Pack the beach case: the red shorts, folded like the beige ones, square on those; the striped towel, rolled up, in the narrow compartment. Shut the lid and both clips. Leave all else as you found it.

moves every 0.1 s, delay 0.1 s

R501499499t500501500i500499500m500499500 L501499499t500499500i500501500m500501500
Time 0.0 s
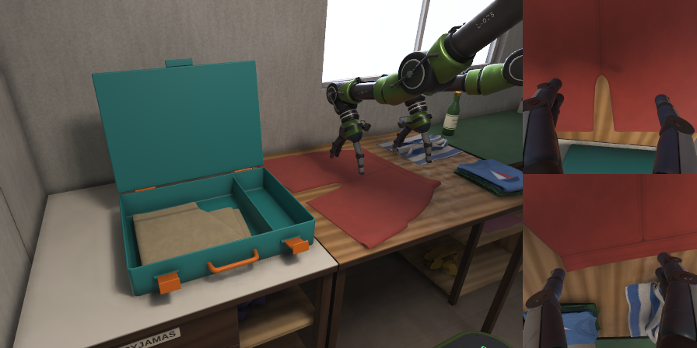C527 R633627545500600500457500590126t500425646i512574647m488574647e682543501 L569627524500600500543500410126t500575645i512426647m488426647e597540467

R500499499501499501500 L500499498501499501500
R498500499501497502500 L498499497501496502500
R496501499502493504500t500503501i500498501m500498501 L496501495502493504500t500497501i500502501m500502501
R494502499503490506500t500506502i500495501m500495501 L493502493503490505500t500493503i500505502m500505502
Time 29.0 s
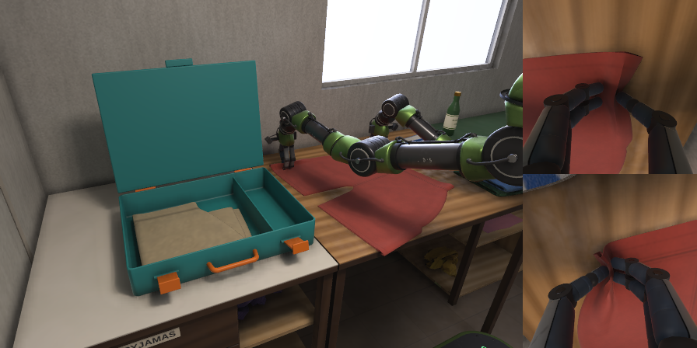C527 R614648585501600498537497407002t500490642i512509644m488509644e675623510 L519648562501600496470504595018t500517644i512483646m488483646e574601478

L503501496t500480491i500516494m500515494
Lt500481491i500516494m500516494
L502500496i500513495
L502500497
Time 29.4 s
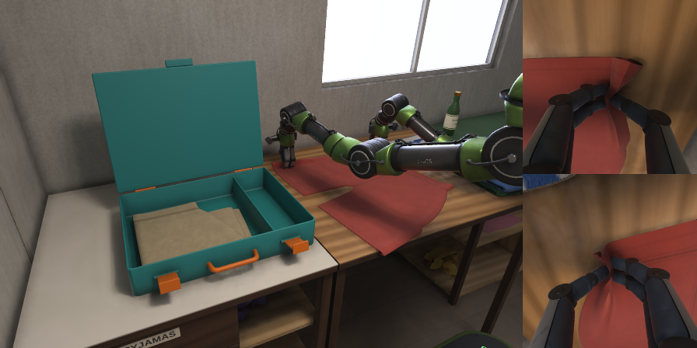C527 R614648585501600498537497407002t500490642i512509644m488509644e674623510 L519648562501600496470504595000t500507641i512490644m488490643e574602477

L502500496i500513495m500512496
hold
L502500497t500486493
Lt500485493m500512495
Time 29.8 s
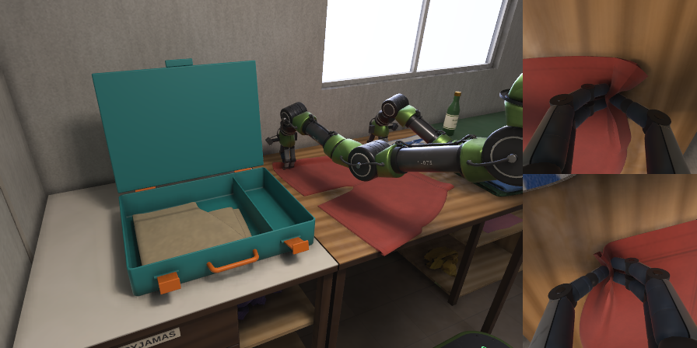C527 R614648585501600498537497407002t500490642i512509644m488509644e674623510 L519648561501600496470504595000t500508641i512491644m488491644e575604476

hold
hold
Li500513495m500513495
Li500514494
hold
Lt500484492
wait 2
R501498499 L502496498
R502495498501501501500 L502491497
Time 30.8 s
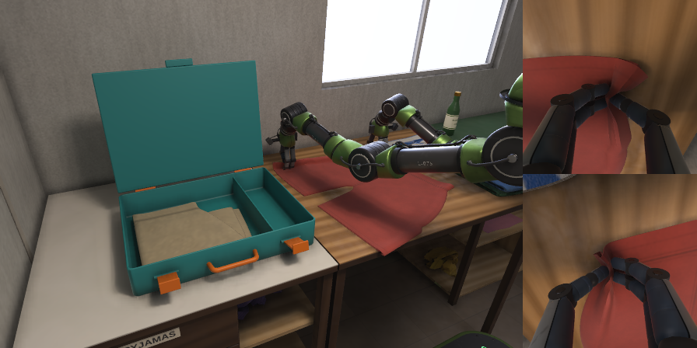C527 R614648585501600498537497407002t500490642i512509644m488509644e674623510 L519648561501600496470504595000t500508642i512491645m488491644e575604476

R502491497 L503484495501500500500
R503487496501502501500 L504477493502500501500m500513494
R504482495501502501500 L507471490503500501500
R505480493501502500500m500486494 L509467487503500501500
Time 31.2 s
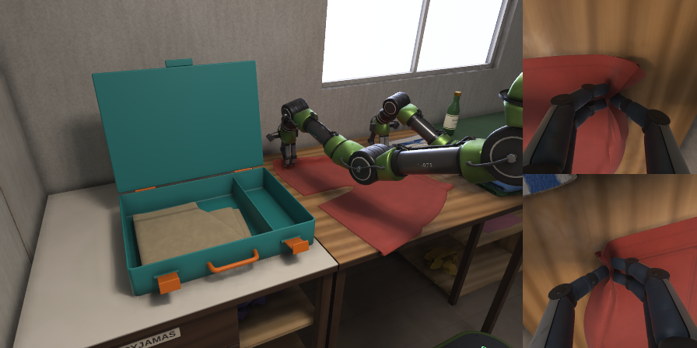C527 R614645584500600499535499406002t500491643i512509644m488509644e675623509 L520643559501600498470502595000t500507642i512491645m488491645e575606475

R506479492501502500500 L510464485502500501500
R507480490 L511465483
R507480489 L511466481
R507481489 L512468479
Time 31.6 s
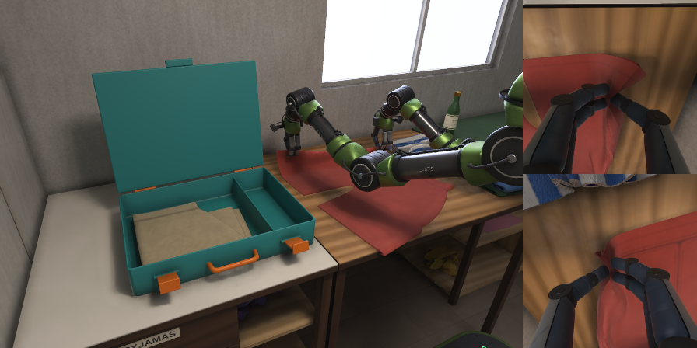C527 R616638581500600500533500406002t500490643i512509644m488509644e674623509 L523631554500600500470500595000t500507642i512491645m488491645e576610473

R507481488 L513469478
R508482487 L514470477
R509483486 L515472475
R510484485 L516474474
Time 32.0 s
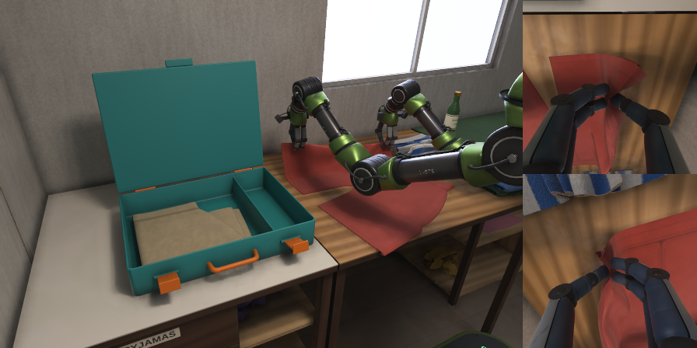C527 R619631576500600500533500406002t500490643i512509644m488509644e674624508 L528619545499600500470499595000t500507642i512491645m488491645e576613472

R510484484 L517476473
R510485484 L517478473
R510487485 L516481474
R509490487 L514485477
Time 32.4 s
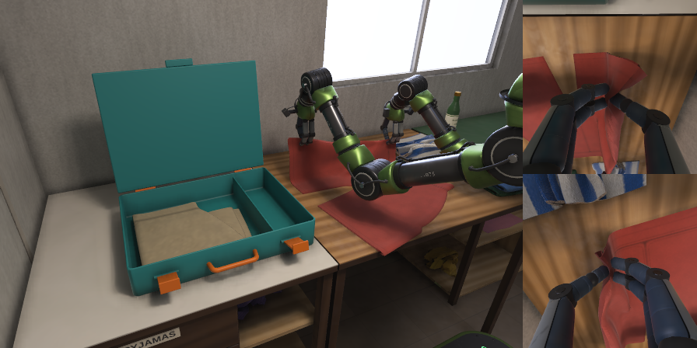C527 R621627572500600500533500406002t500490643i512509644m488509644e674625507 L533612537499600500470499595000t500507642i512491645m488491645e577615470

R507493489 L511489482
R506495492 L509493486
L506496492
hold
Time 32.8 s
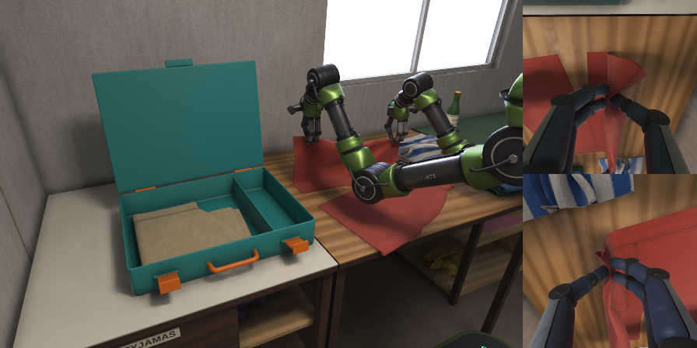C527 R624624568500600500533500406002t500490643i512509644m488509644e674626506 L536609531500600500470500595000t500507642i512491645m488491645e577618469

hold
L501499499
hold
R501499499
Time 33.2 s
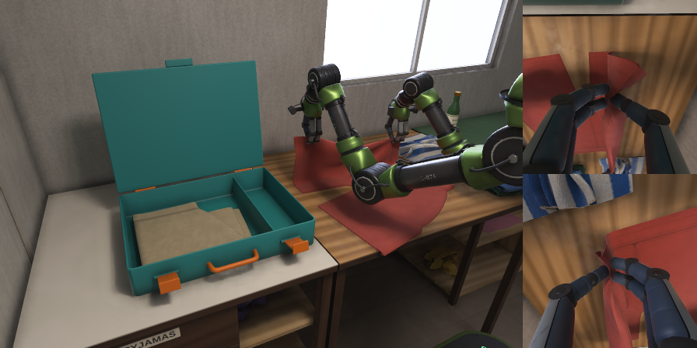C527 R624624568500600499533499406002t500490643i512509644m488509644e675626506 L537609531500600500470500595000t500507642i512491645m488491645e577618469

hold
hold
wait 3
Re502498499 Le502498499
Re503496498 Le502497498
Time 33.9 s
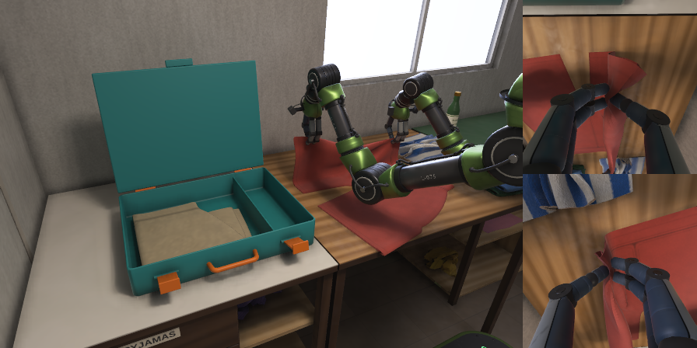C527 R624624568500600499533499406002t500490643i512509644m488509644e675626506 L537609530500600500470500595000t500507642i512491645m488491645e577618469

Re504495497 Le503496497
Re504495497 Le503496496
Re504495496 Le503495497
Re505494496 Le503495496
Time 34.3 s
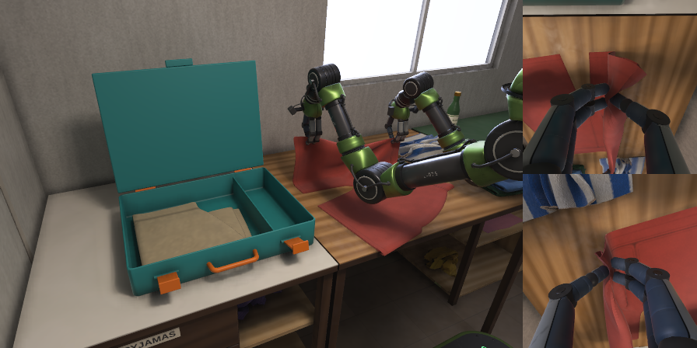C527 R624624568500600500533500406002t500490643i512509644m488509644e675625505 L537609530500600500470500595000t500507642i512491645m488491645e578617468

R501500500e505493495 Le504494495
R501500500e506491495 Le505493494
Re506491495 Le505492494
R502500499e506490494 L502500500e505492494
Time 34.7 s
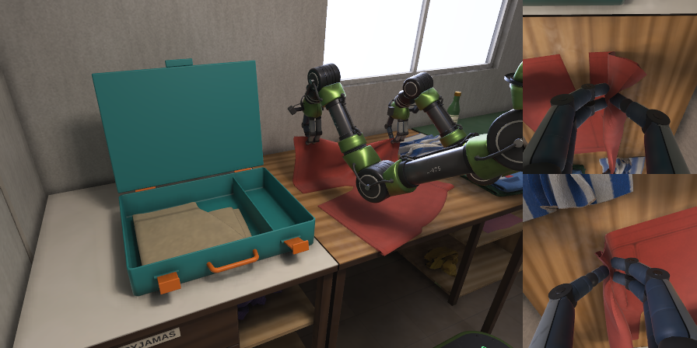C527 R624624568500600499533499406002t500491643i512509644m488509644e677621503 L537609530500600500470500595000t500507642i512491645m488491645e580614465

Re506489494 Le506491493
Re507488494 Le506490493
Re507487493 Le506489492
Re507486493 L501499499e506488492
